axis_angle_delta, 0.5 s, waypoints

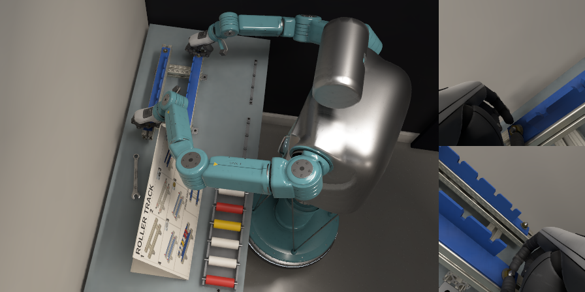R 595 -215 857, 0 0 -100, 97 23 0, 2, tips 18 34 105, 19 58 107, 6 43 70. L 615 147 861, -1 1 -100, -91 -42 0, 8, tips 18 -30 107, 18 -63 107, 7 -43 68. Base. Camera 110 751 2365, 15 -39 -91, -90 -43 4

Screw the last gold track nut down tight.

right position: -0.1 0.1 -0.4; rotation: -0.26 0.94 0.23 0.3; gripper: 0.0; thumb: 0.1 0.7 -0.3; index: 0.0 -0.7 -0.3; middle: 0.0 0.0 -0.6
left position: -0.1 -0.1 -0.1; rotation: -0.03 -0.03 1.00 20.8; gripper: 0.8; thumb: -0.1 0.0 0.0; index: -0.1 0.0 0.0; middle: 0.0 0.0 0.6
base: 0.0 0.0 0.0
